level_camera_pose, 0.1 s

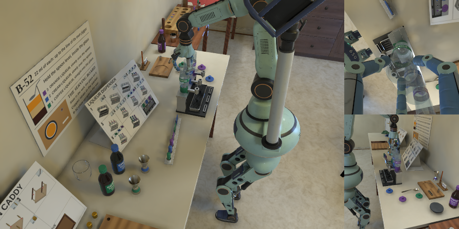R 67 831 1240, 1 100 -1, -35 1 94, 48, tips 0 -31 146, 27 16 146, -29 16 146. Base. Camera 1094, 0 68 73, 100 0 0
R517708560501600499465501594048t500500500i500500500m500500500 B500500500

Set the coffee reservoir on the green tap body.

R517708560501600499512501599033t500510497i489493496m512491496
